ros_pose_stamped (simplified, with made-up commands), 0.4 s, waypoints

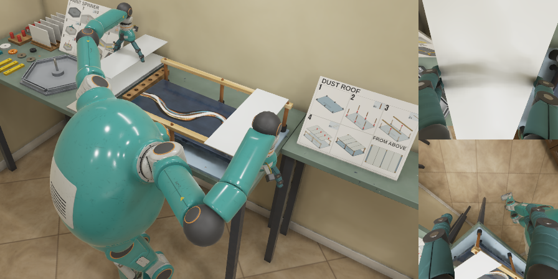R 216 -441 1136, 0 0 -100, -93 37 0, 126, tips 0 -75 146, 12 74 147, -12 74 147. L 433 683 988, 0 0 -100, 34 -94 0, 126, tips 0 84 139, 12 -82 141, -12 -82 141. Base. Camera -407 -957 2000, 49 58 -65, 78 -62 3
right_pose: {position: {x: 0.2159, y: -0.4415, z: 1.1357}, orientation: {x: 0.561, y: -0.828, z: -0.001, w: 0.000}}
right_gripper: {position: 0.1261}
right_thumb: {thumb_x: 0.0000, thumb_y: -0.0748, thumb_z: 0.1457}
right_index: {index_x: 0.0115, index_y: 0.0741, index_z: 0.1467}
right_middle: {middle_x: -0.0115, middle_y: 0.0738, middle_z: 0.1466}
left_pose: {position: {x: 0.4326, y: 0.6834, z: 0.9879}, orientation: {x: 0.985, y: 0.171, z: 0.000, w: 0.000}}
left_gripper: {position: 0.1261}
left_thumb: {thumb_x: 0.0000, thumb_y: 0.0844, thumb_z: 0.1394}
left_index: {index_x: 0.0115, index_y: -0.0823, index_z: 0.1413}
left_middle: {middle_x: -0.0115, middle_y: -0.0822, middle_z: 0.1412}
base: {forward: 0.0000, left: 0.0000, turn_left: 0.000}

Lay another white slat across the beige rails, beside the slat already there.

right_pose: {position: {x: 0.2160, y: -0.4418, z: 1.1355}, orientation: {x: 0.561, y: -0.828, z: -0.001, w: 0.000}}
right_index: {index_x: 0.0115, index_y: 0.0742, index_z: 0.1464}
right_middle: {middle_x: -0.0115, middle_y: 0.0731, middle_z: 0.1465}
left_pose: {position: {x: 0.4227, y: 0.6148, z: 1.0426}, orientation: {x: 0.985, y: 0.171, z: -0.002, w: 0.001}}
left_gripper: {position: 0.1256}
left_thumb: {thumb_x: 0.0000, thumb_y: 0.0671, thumb_z: 0.1467}
left_index: {index_x: 0.0115, index_y: -0.0684, index_z: 0.1469}
left_middle: {middle_x: -0.0115, middle_y: -0.0693, middle_z: 0.1464}
base: {forward: 0.0000, left: -0.0001, turn_left: 0.000}
